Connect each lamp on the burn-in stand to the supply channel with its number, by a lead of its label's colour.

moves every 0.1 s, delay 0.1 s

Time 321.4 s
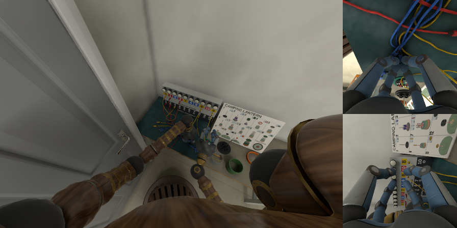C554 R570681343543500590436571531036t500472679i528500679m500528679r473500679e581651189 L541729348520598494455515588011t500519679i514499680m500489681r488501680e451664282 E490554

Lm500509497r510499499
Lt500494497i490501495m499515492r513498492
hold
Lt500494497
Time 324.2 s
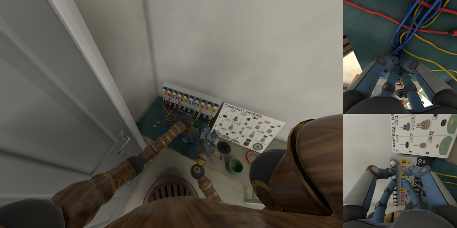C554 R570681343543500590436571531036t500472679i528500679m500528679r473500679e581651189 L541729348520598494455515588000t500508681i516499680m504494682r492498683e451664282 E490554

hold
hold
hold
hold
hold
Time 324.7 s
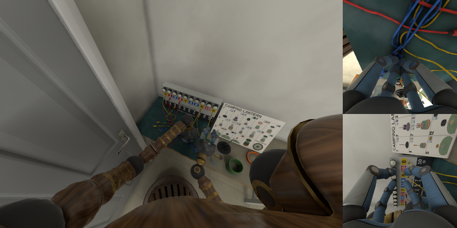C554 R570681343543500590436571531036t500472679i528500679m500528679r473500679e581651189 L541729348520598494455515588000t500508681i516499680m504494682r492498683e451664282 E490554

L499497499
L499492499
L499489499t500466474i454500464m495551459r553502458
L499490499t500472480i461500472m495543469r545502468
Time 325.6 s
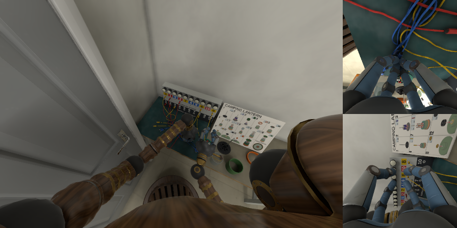C554 R570681342543500590436571531036t500472679i528500679m500528679r473500679e581651189 L541725348520598494455515588000t500508681i517500681m505494682r492497683e450663282 E490554

hold
Lr532502481
hold
hold
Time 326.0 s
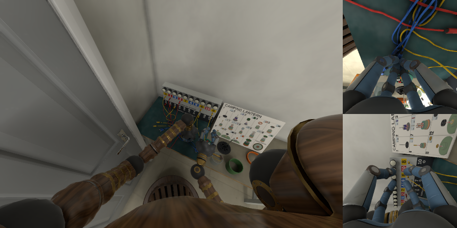C554 R570681342543500590436571531036t500472679i528500679m500528679r473500679e581651189 L541725348520598494455515588000t500509681i517500681m504494682r491498683e451663282 E490554

hold
L499495499
L498491500
L498486501501499500500
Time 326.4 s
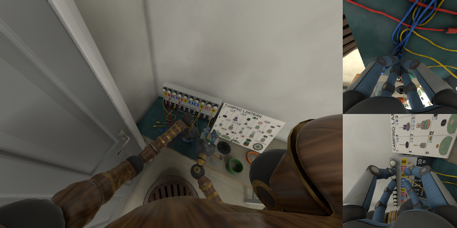C554 R570681342543500590436571531036t500472679i528500679m500528679r473500679e581651189 L541724348520598494455515588000t500508681i517500681m504494682r491498683e450663282 E490554

L498481502501497499500
L498476504500494498500
L498474507500490498500
L499474509501487497500
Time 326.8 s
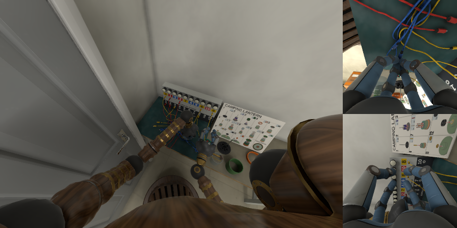C554 R570681343543500590436571531036t500472679i528500679m500528679r473500679e581651189 L540715350522597496449515585000t500509681i517500681m504494682r491498683e450663282 E490554

L500474511502485496500t500479487i471500482m496532480r535502479
L499474512502483495500t500475484i466500477m496537475r540502474
L499474512502482495500t500472481i462500473m496542470r544502469
L499475513502482495500
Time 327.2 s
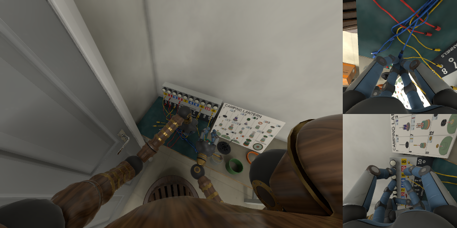C554 R570681342543500590436571531036t500472679i528500679m500528679r473500679e582651189 L540703355528596505431517570000t500508681i517500681m505495682r492498683e449664282 E490554

L499476513502483495500t500469478i458500469m495545466r548502465
L497479513500483495500t500467475i455500464m495549460r552502459
L495482514498484495500t500469479i458500469m495545466r548502465
L491486515496485494500t500467476i455500465m495549461r552502460
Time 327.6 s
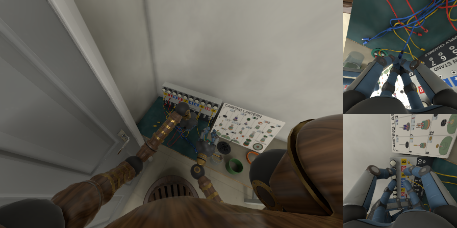C554 R570681343543500590436571531036t500472679i528500679m500528679r473500679e582651189 L540694362533593514416522550000t500508680i517500681m505495682r492498683e449664282 E490554

R498499500 L488491517493486492500t500464473i451500460m495553456r556502454
R493500502 L485495518491487491500t500464472m495553455
R486501505 L483498518490488491500
R477501510 L482499518490488491500
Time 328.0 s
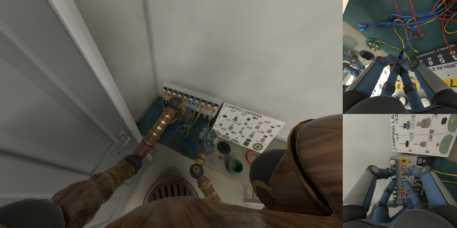C554 R568682344543500590436571531036t500472679i528500679m500528679r473500679e581651190 L535690370541590511411537528000t500508681i517501681m505495681r493498683e448663284 E490554

R468501514 L482499518490488491500
R459502518 L483499518490488491500
R454503522500499500500 L483499518490488491500
R452503523 L483499518490488491500
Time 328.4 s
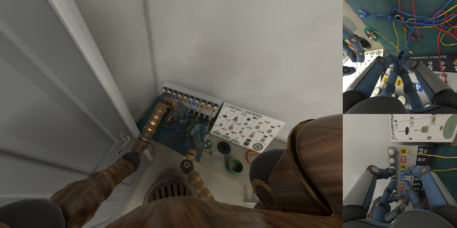C554 R553683351543500590436571531036t500472679i528500679m500528679r473500679e575658198 L528690378552585505415552504000t500508680i517501681m505495681r493497683e446662286 E490554

R451503523 L482499518490488491500
R451503522 L482499517490488491500
R452503522500498500500 L483499517490488491500
R452503523 L483499518490488491500
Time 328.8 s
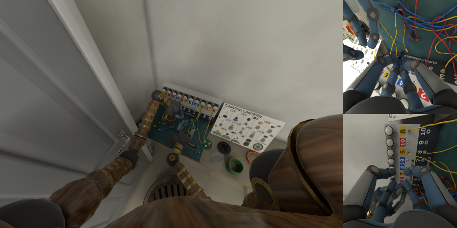C554 R531684361543499590436571531036t500472679i528500679m500528679r473500679e566668215 L521690386563578503424562480000t500508680i517501681m505495681r493497683e444660288 E490554

R453503523 L484499517490488491500
R458503520 L485500515491490492500
R465502516 L487499512493491493500
R475501511499498501500 L491498509495493495500
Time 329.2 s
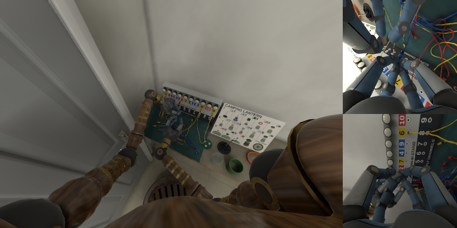C554 R512686370542499591436571530036t500472679i528500679m500528679r473500679e559673234 L515690394572569503438567459000t500508680i517501681m505496681r493497683e442659291 E490554

R484500507 L495499505497496497500
R493500502 L498499501499498499500
hold
L500499499
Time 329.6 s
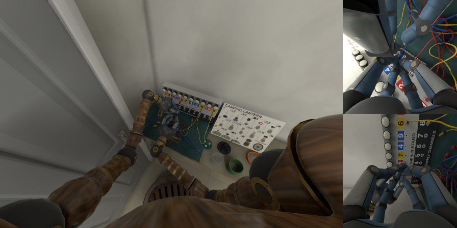C554 R506687373541500591435571529036t500472679i528500679m500528679r473500679e556675242 L513690396575566505443567452000t500508680i517501681m505496681r493497683e441658291 E490554

hold
hold
hold
hold
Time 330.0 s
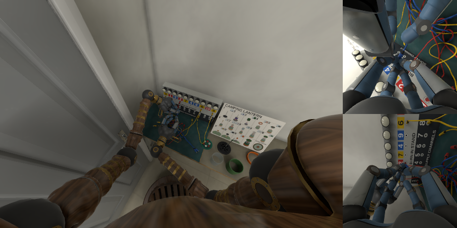C554 R506687373541500591435571529036t500472679i528500679m500528679r473500679e556675242 L513690396575566505443567453000t500508680i517501681m505496681r493497682e441658291 E490554

R501499500
L501500499
hold
L500499499
hold
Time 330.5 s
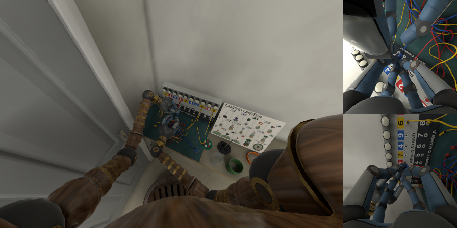C554 R506687374541500591435571529036t500472679i528500679m500528679r473500679e556675242 L513690396575566505443567453000t500508680i517501681m505496681r493497682e441658291 E490554

hold
hold
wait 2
R500503501503502498500
R500506504506505497500
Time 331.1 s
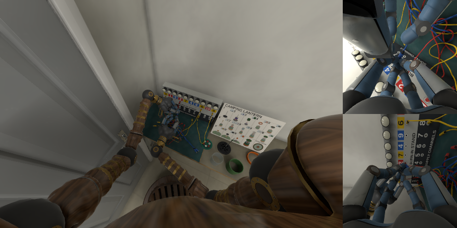C554 R506687374541500591436571529036t500472679i528500679m500528679r473500679e556675242 L513690396575566505443567453000t500508680i517501681m506496681r493497682e441658291 E490554

R500509508509507496500
R501511511511509495500
R502512512511509495500
R503511513510508495500m500499500
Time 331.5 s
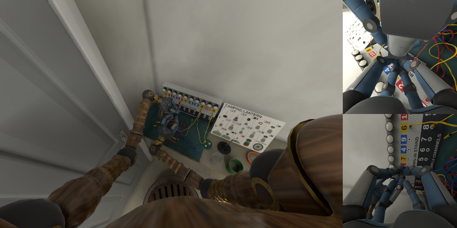C554 R507691378551483585445569547036t500472679i528500679m500528679r473500679e552675255 L513690396575566505443567453000t500508680i517501681m506496681r493497682e441658291 E490554

R506510514507506497500t500501500i499500500r501500500
R509508515504504499500t500503500i498500500m500497500r502500500
R510505513t500502499i497500499m500497499r503500499
R509502512t500509496i487500494m500487494r513500494
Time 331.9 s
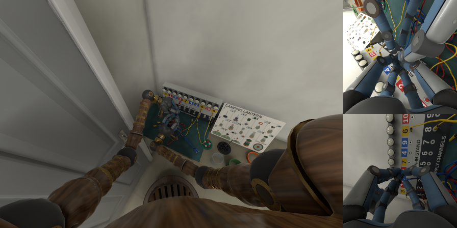C554 R510695384556472578452566558032t500474679i527500679m500526679r474500679e547674270 L513690396575566505443567453000t500508680i517501681m506496681r493497682e441659291 E490554

R507501509t500501500i499500500m500499500r501500500
R505500506t500506497i491500496m500491495r509500496
R503499503t500498502i504500503m500504503r495501503
Rt500502500i497500499m500497499r502502500
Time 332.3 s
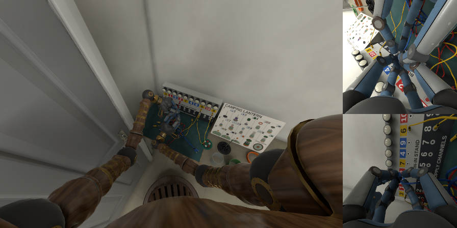C554 R512695388556473578452566557018t500480676i519500676m500518675r482498675e547673272 L513690396575566505443567453000t500508680i517501681m506496681r493497682e441658291 E490554

Rt500509496i487500493m500487493r512502494 Lm494552456
Rt500498501i503500502m500504502r495502503
Rr490502505 L500499498
Ri510500506m500512506r486502507
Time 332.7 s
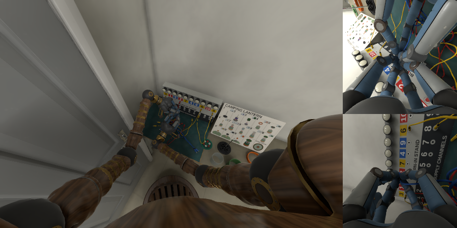C554 R513695388556473578452566557016t500481677i517500676m500517676r485499675e547673272 L513690396575566505443567453000t500508680i517501681m506496681r493497682e441658291 E490554

Ri504500502m500504502r488502505
Rr489502505
Rr489502505 Li451499459
Rr488503505
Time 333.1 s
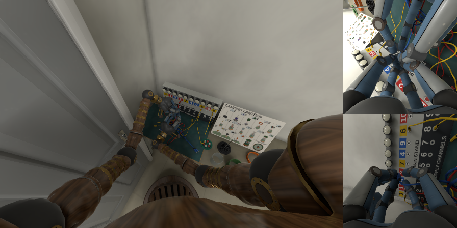C554 R513696387556473578452566557027t500477679i523500679m500524679r480499678e548673271 L513689396575566505443567453000t500508680i517501681m506496681r493496682e441658291 E490554

Lt500465473
Rr488503504
R498498501
R497497502t500502501i497500500m500497500r497502503
Rt500504500i495500500m500495500r503502501
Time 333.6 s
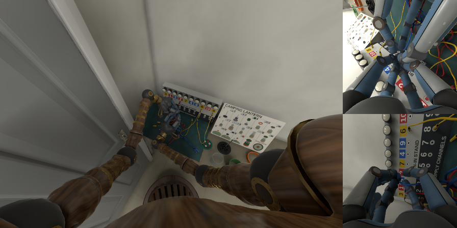C554 R513696388556473578452566557027t500477679i523500679m500523679r478498678e547673272 L513689397575567505443567453000t500508680i517501681m506496681r493496682e441658292 E490554

Rt500505500i494500500m500494500r503502501
Rt500506500i494500500m500494500r504502501
Rt500505500i494500500m500494500r503502501
Rt500505500i494500500m500494500r504502501
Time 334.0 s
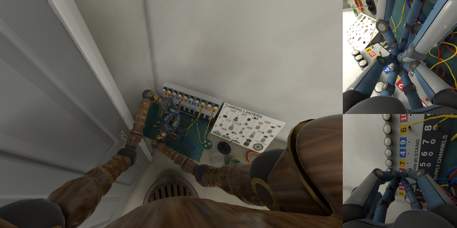C554 R512695388556473578451566557014t500483679i517500679m500517680r486498678e547673272 L513690396575566505443567453000t500508680i517501681m506496681r493496682e441658291 E490554

Rt500505500i493500499m500494499r504502500
Rt500506500i499500499m500498499r500502500
Rt500505497i490500495m500491495r507502496
Rt500512491i478500486m500479487r519502488
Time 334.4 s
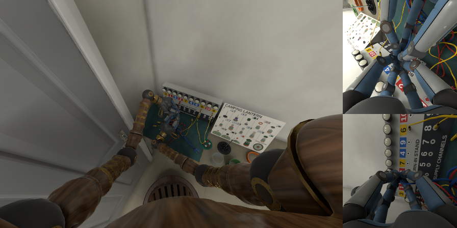C554 R512695388556473578452566557008t500487680i515500680m500515680r487498679e547673272 L513690396575566505443567453000t500508680i517501681m506496681r493496682e441658291 E490554

Rt500519486i468500478m500468478r530501479
Rt500521486i467501476m500467477r531502478
Rr530502478 Lr554504455
hold
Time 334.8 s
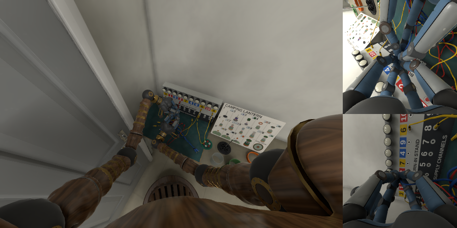C554 R512695388556473578452566557005t500488678i513499679m500512679r489498678e547673272 L513690396575566505443567453000t500508680i518502681m506496681r493496682e441658291 E490554

Rt500520487
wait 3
Lt500469476i454498464m495547462r549504461
Lt500485487i472498480m496524481r527504480
Lt500506496i494498494m496495495r497504494
Rm501469477r529503479 Lt500513500i503498498m496483498r486504496
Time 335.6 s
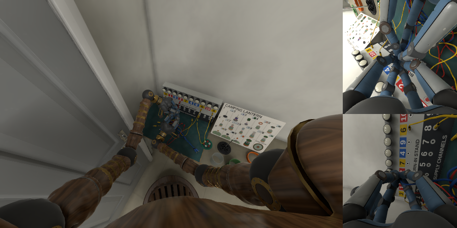C554 R512695388556473578452566557005t500488678i513500679m499512679r489498678e547673272 L513690396575566505443567453000t500508680i518502681m506496681r493496682e441658291 E490554

Lt500514501
Lt500513502m496488501
Lt500510502m497495501r496500501
Lt500509503
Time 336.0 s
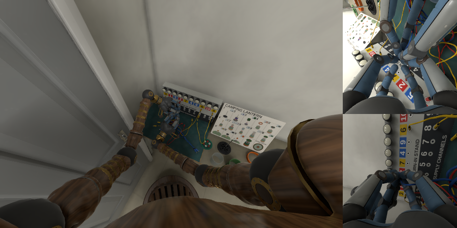C554 R512695388556473578452566557005t500488678i513499679m500512679r489498678e547673272 L513689396575566505443567453017t500518676i520500679m502481678r481500678e441658291 E490554

Lt500508504
hold
L499500497t500508505
L496497497
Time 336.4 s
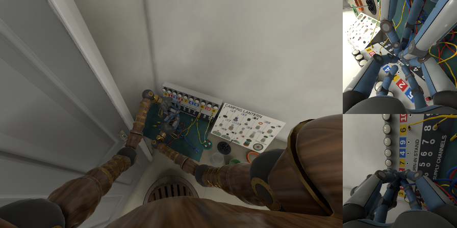C554 R512696388556474579452566557005t500488678i513499679m500512679r489498678e547673272 L513689396575566505443567453021t500520677i521500679m500479679r479500679e441658291 E490554

L491493497
L487488497501500502500t500506504
L484484498503500504500
L483481500505500507500t500500501
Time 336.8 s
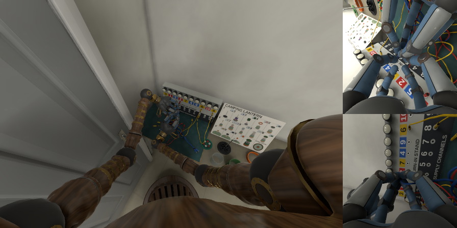C554 R512695388556473578451566557005t500488678i513500679m500512679r489498678e547673272 L509686396574567505442567453028t500527681i521500679m500479679r479500679e440659291 E490554

R500500499499499500500 L483480501507499510500t500494498i499500500r501500500
R500502498497499501500 L484480502509499512500t500493497
R500504497495498503500 L485480502510500513500
R499507496493496504500 L485481502510500514500
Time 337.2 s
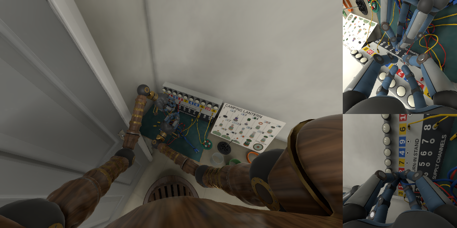C554 R512696388555475579451567555005t500488678i513500679m500512679r489498678e548674271 L502679397564576514434563459023t500523680i520500679m500479679r480500679e439659290 E490554

R499512497490495505500 L485481502510499514500t500499499
R498515500488495506500 L485481502510499514500
R498518506488494506500 L485481502510499514500t500499500m500501500
R498521513489494506500 L486481502510499514500
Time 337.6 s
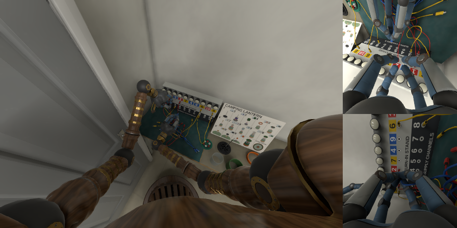C554 R511701388551491585442570542005t500488678i513500679m500512679r489498678e550675264 L494671399546584527422553468021t500520679i520500679m500479679r480500679e438659290 E490554

R498522521490495505500 L486482502510499513500
R500522528492496504500 L486484502509499512500
R503519530494497503500 L489487502507500511500
R507516529496498502500 L493490501505500508500
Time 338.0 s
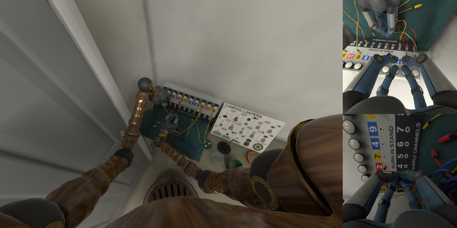C554 R510712398545507589435571527005t500488678i513500679m500512679r489498678e550674266 L487663400529587540413541474020t500520679i520500679m500480679r480500679e437659290 E490554

R509511526 L496494499503500504500
R509507522
R508504516499500501500 L500499499
R506502511
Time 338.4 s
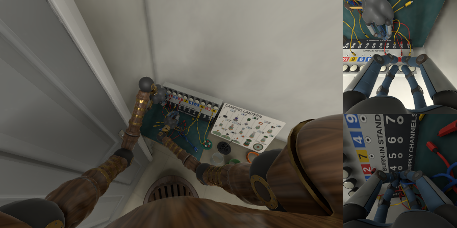C554 R513718409544511589433571524005t500488678i513500679m499512679r489498678e549673275 L484661401522587544410536476020t500520679i520500679m500480679r480500679e437659290 E490554

R504501505
R502500502
hold
hold
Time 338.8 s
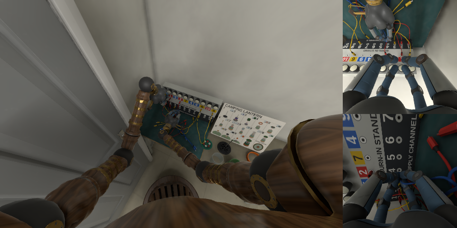C554 R515719413544512589433570524004t500488678i513500679m499512679r489498678e549673277 L484661401522587544410536476020t500520679i520500679m500480679r480500679e437659290 E490554

hold
R501501503
R502502507
R503501510
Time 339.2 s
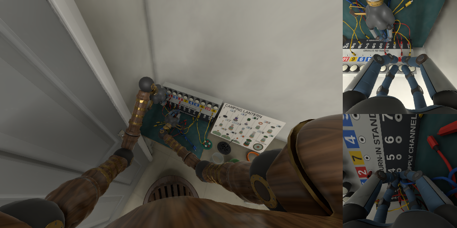C554 R515719414544512589433570524004t500488678i513500679m499512679r489498678e549673277 L484660401522587544410536476020t500520679i520500679m500480679r480500679e437659291 E490554

R503501510
R504501508
R505500507
R506499508
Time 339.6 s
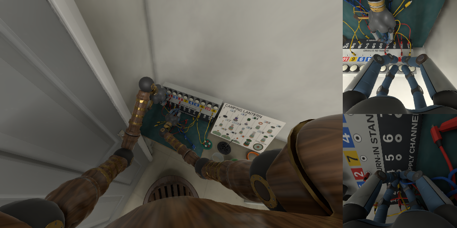C554 R517720418544512589433570524004t500488678i513500679m499512679r489497678e548672281 L484661401522587544410536476020t500520679i520500679m500480679r480500679e437659290 E490554

R507499509
R508498510500500500500
R508498510
hold
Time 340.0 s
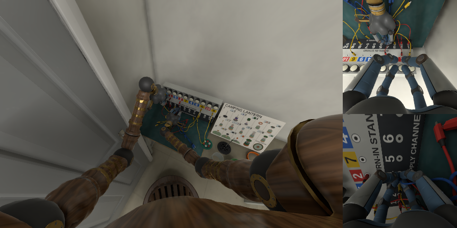C554 R518719420543512589433570523004t500488678i513500679m499512678r489497678e549671282 L484660401522587544410536476020t500520679i520500679m500480679r480500679e437659291 E490554

hold
hold
R503499504
R500499500
R500499499
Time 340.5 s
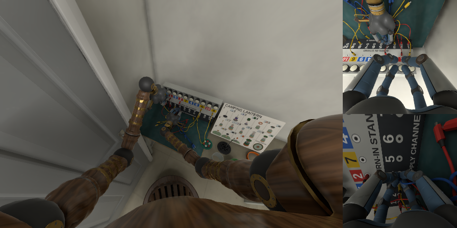C554 R518719420543512589433570523004t500488678i513500679m499512678r489497678e549672282 L484661401522587544410536476020t500520679i520500679m500480679r480500679e437659291 E490554

R500499498i468500477m501469478r529503479
Rt500513491i477500484m501478485r520503486
Rt500500497i495500494m501496495r503503496
Rt500491500i508500499m501509500r490503500
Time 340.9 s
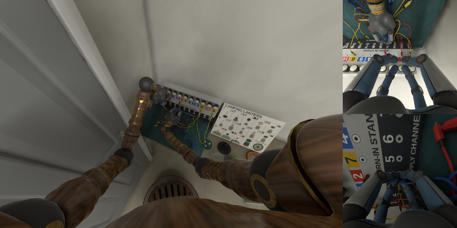C554 R518719419543512589433570523005t500487678i513500679m499512678r489497678e548672281 L484661401522587544410536476020t500520679i520500679m500480679r480500679e437659290 E490554

Rt500490501i510501500m502511501r488503501
Rt500490502i510501501m502512502r487503503
Rt500496501i507501501m503511503r489501503
Rt500500501i505500501m503510503r490500503
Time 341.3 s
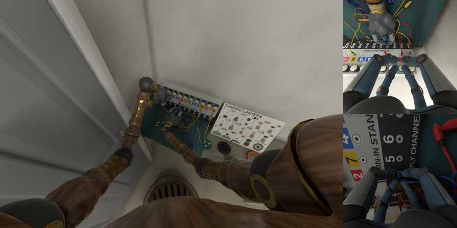C554 R518719419543512589433570523023t500476679i523500678m498519677r480502677e548672281 L484660401522587544410536476020t500520679i520500679m500480679r480500679e437659290 E490554

Rt500501500i503500501m504509503r492499503
Ri501500501r493498503
R500499499m504507503r494497503
R498499495i499500500m505506503
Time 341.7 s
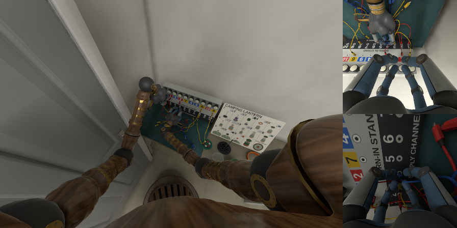C554 R518719419543512589433570523027t500477679i526500679m498524678r476502678e548672281 L484661401522587544410536476020t500520679i520500679m500480679r480500679e437659290 E490554

R496497490i498500500r495496503
R493494484m504504503
R490491479i498500500
R491490480m499496499r503500499
